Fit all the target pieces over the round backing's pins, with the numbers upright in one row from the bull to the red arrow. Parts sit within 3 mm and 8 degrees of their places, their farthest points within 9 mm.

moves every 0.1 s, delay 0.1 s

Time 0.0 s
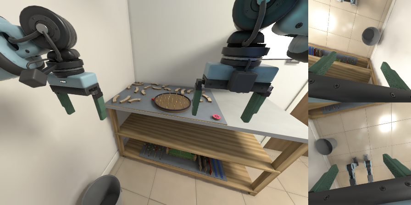C529 R544545300500600499597500476110e599509251 L447552312500600499403500523110e383522280 E514529

hold
B503500499
B509501495
B519503489
B529504484
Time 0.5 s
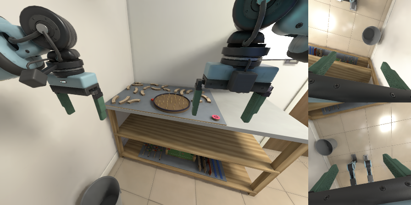C529 R544545300500600500597500475110e599509251 L447552312500600500403500523110e382522280 E514529

B538505479
B546506475
B552506471
B558507468
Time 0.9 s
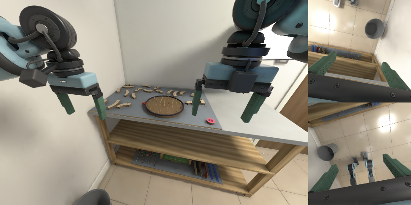C529 R544545300500600500597500475110e598509249 L447552312500600500403500523110e381522277 E514529

B562507466
B566508464
B567508463
B568508462
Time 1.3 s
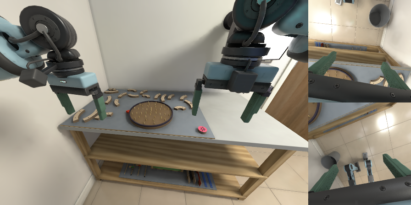C529 R544545300500600500597500475110e598509249 L447552312500600499403500523110e381522275 E514529

B567507463
B565507464
B561507467
B556506469
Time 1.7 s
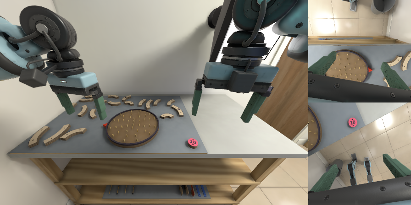C529 R544545300500600499597500476110e598509248 L447552312500600499403500523110e381522275 E514529

B549506472
B542505477
B534505481
B525504486
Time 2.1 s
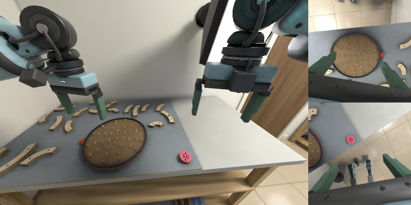C529 R544545300500600499597500476110e599509249 L447552312500600499403500523110e382522277 E514529

B516502491
B507501496
hold
hold
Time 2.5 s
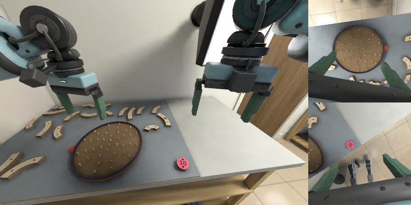C529 R544545300500600499597500476110e599509251 L447552312500600499403500523110e382522280 E514529

hold
hold
hold
hold
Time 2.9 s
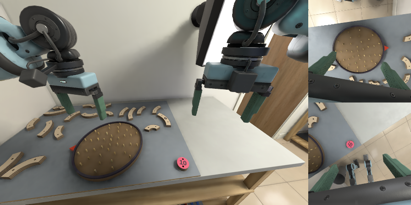C529 R544545300500600499597500476110e599509251 L447552312500600499403500523110e382522280 E514529

hold
E507503
E529513
E561528
E592542
E611551
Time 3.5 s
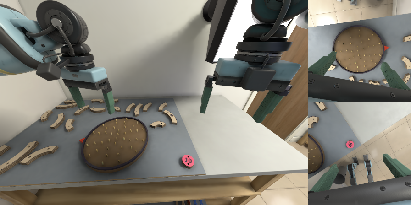C532 R552544296500600499594500466110e602507241 L457550317500600499406500533110e389521292 E520532

E611551
E593543
E560527
hold
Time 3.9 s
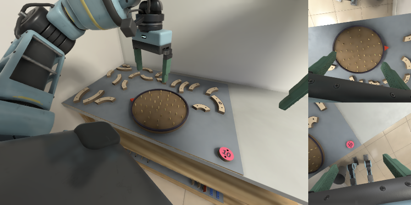C544 R578538267500600500569500427110e599502195 L503545328500600500431500572110e432515336 E546544

hold
hold
hold
hold
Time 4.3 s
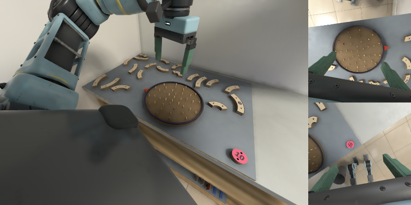C547 R582537259500600500561500420110e595501186 L514544328500600500439500579110e444514344 E552547

hold
R501501497 L498501501500498500460
R502504491500501500500 L495503503500494500460
R504508478500502500500 L489506507500486500460
R507512465500503500500 L482509511500478500460
R509516456500503500500 L477512514500471500460
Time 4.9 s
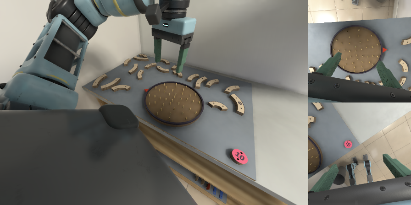C547 R583539254500600499559500420110e597502181 L512545330500600500430500572080e441516344 E552547

R510518451500503500500e510512451 L474514516500467500500
R510518450500504500500e507514448 L472515517500466500500
R510518450500504500500e504517449 L472515517500466500500
R510519450499504501500e501519449 L472515517500466500500e474520496
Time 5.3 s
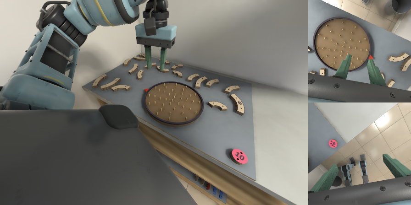C547 R587546234500600500555500417110e601508160 L501551336500600499405500532040e429522344 E552547

R510519450499504501500e497520449 L473515517500466500500e476523496
R510518450499504500500 L473515517500466501500
R510518451499504500500 L472515517500465500500
R509517454500503500500 L472515517500465500500
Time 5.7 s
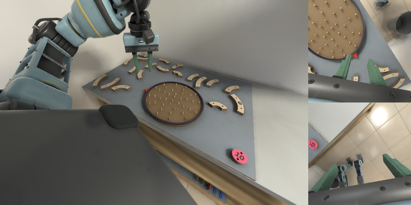C547 R591555211500600500550500413110e600517137 L489558344500600499402500481040e417531342 E552547

R507514461500503500500 L473515517500466500500
R505509474 L473515517500466500500
R503505487 L473515517500466500500
L472515517500466501500
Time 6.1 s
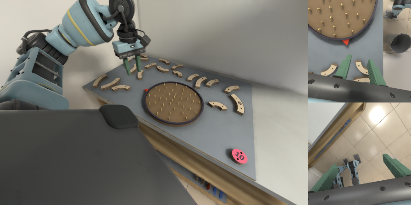C547 R594561195500600500546500411110e594527121 L477565351500600499425500434040e406538337 E552547

R501500499 L472514517500466501500
L472514517501466500500
R500500500 L473515517501466500500
L473515517500466500500
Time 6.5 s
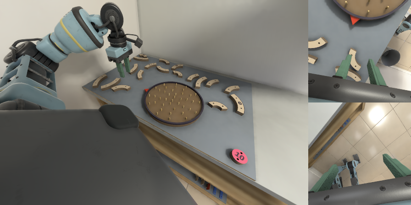C547 R594561193499600500546500411110e594528120 L464571359500600500468500405040e398542331 E552547

L473515518500465500500
L472515517500466500500e488508487
L472515517500466500500e488509488
L473515517501466500500
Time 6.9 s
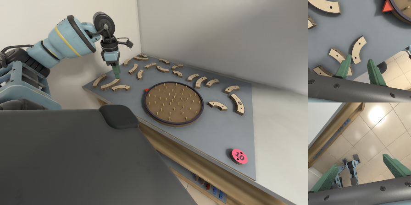C547 R594561194499600500546500411110e594527120 L452578366500600499520499402040e391545326 E552547

L474515516500467500500
L476513515500470500500
L479511513500474500500
L486507509501483500500
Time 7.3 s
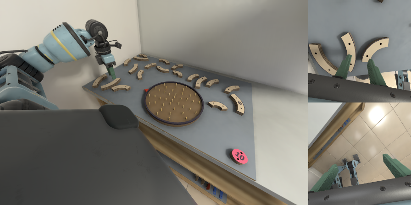C547 R594561194500600500546500411110e594527120 L441584373500600499564499423040e387547322 E552547

L493503504501491500500e499503498
L498501501e500503500
Le501501501
hold
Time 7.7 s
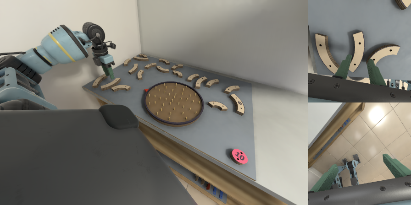C547 R594561193500600500546500411110e594527120 L437586376500600500576500436040e386547320 E552547

L500499500500500500500
L500501500
L499506499
L497512497
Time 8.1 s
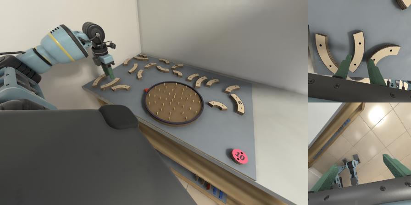C547 R594561193500600500546500411110e594527120 L437586376500600500576500436040e386547320 E552547

L497517497
L498520499
L499521500
L500520500e499504498
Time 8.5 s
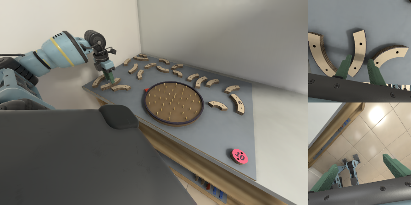C547 R594561193500600500546500411110e594527120 L436594375500600500576500436040e385548318 E552547

L500514500
L500506500
hold
hold
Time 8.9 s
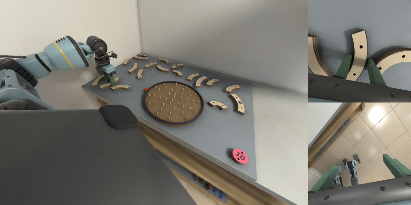C547 R594560193500600500546500411110e594527120 L435598374500600500576500435040e384548318 E552547

L500500500500500500485
hold
hold
hold
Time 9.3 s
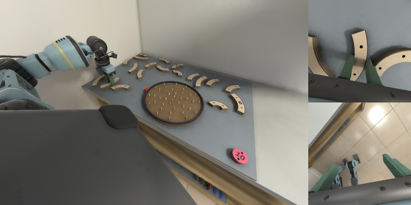C547 R594560193500600500546500411110e594527120 L435598374500600500576500435028e384548318 E552547

hold
L500500500500500500497
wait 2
L500493500
L500484500
L500474500
L501470499
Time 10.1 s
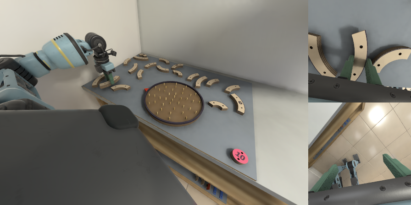C547 R594560193500600500546500411110e594527120 L435594374500600500576500435028e384548318 E552547

L508479495500502500500
L516491489500504500500
L528498480500507500500e506501505
L538500472500510500500e507501508
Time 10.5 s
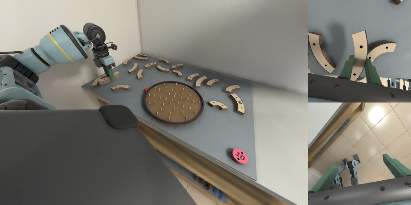C547 R594560193500600500546500411110e594527120 L440586371500600500574500432028e385547319 E552547

L543500469500512500500e511497512
L544501468499512500500e513493515
L544500468499512500500e517493517
L544500467500512500500
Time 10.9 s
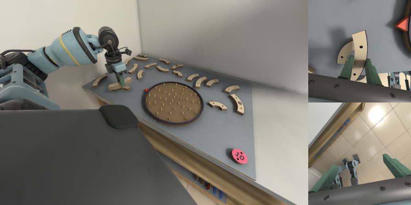C547 R594561194500600500546500411110e594527120 L459587358500600500561500420028e390546324 E552547

L545500468500511500500
L545500468499512500500
L544500467499512499500
L544500467499512499500
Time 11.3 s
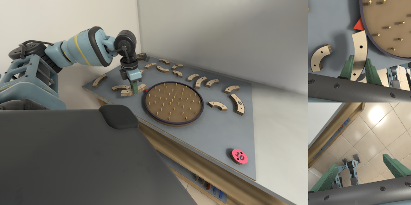C547 R594561194500600500546500411110e594527120 L479587343499600500545500411028e401542334 E552547

L544500468500512500500
Re500500501 L544500468500512500500e548485520
L545500467500512499500e551484517
L544499468500512499500e554485513
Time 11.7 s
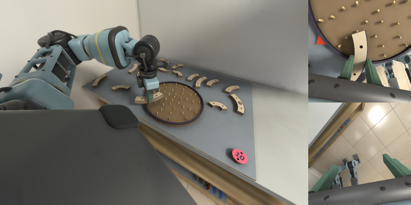C547 R594561194500600499546500411110e594527120 L498587329500600500528500404028e420536343 E552547

L544501468499512500500
L544501468499511500500
L542501470500511500500
L538502473500510499500
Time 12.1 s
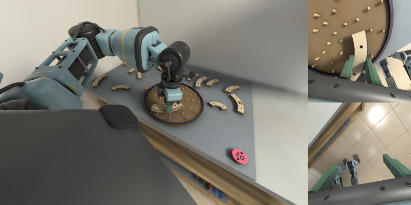C547 R594561193500600500546500411110e594527120 L517587315499600500511500401028e445531348 E552547

L526502481500507499500
L514501490500504500500e517497498
L505500496e506496499
L501500499
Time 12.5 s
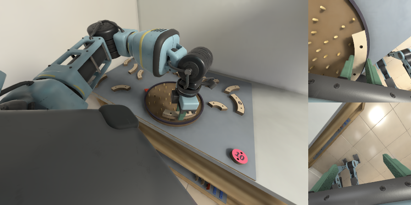C547 R594561194500600500546500411110e594527120 L527588308499600500502500400028e461530347 E552547

L500500500500500499500
hold
hold
L498502501
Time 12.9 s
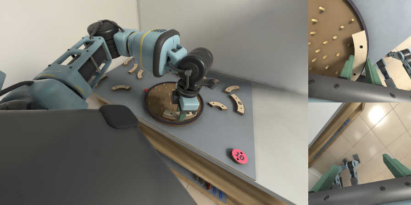C547 R594561194500600500546500411110e594527120 L527588308500600500502500400028e461530347 E552547

L497504501
L497507500
L499509500
L500509500
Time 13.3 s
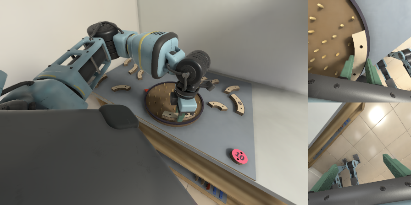C547 R594561194500600500546500411110e594527120 L526590308500600500502500400028e460531347 E552547

L500509500
L500510500
L500512500
L500512501
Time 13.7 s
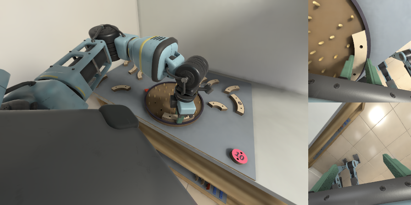C547 R594561194500600500546500411110e594528120 L526593308500600500502500400028e461532347 E552547

L500511501
L500511501
hold
L500511501500500500500
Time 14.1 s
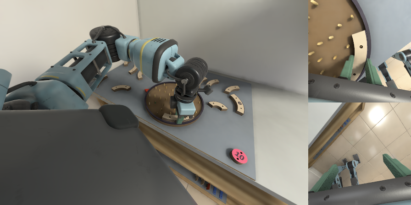C547 R594561194500600500546500411110e594528120 L527594308500600500502500400028e461533348 E552547

hold
L500510501
L500505501
L500501501501500500504
